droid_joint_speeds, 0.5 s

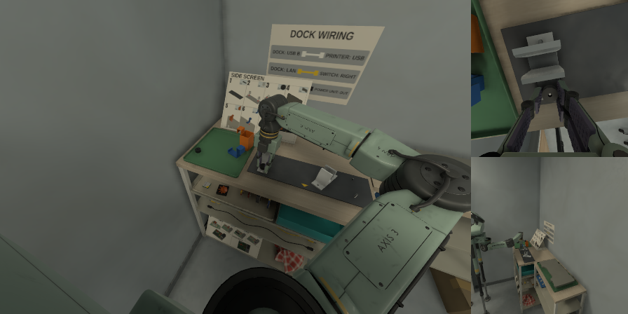R joints 41 105 -86 105 -75 90 75, 696 106 887, 0 0 -100, -19 -98 0, 25. Torso joints 610. Base. Head 23 42. Camera 233 33 1346, 68 29 -68, 39 -92 0

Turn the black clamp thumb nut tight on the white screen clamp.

[0.00, 0.02, -0.01, 0.00, 0.01, -0.02, 0.18, 0.87, 0.000, 0.000, 0.000, 0.000, 0.00, 0.00]
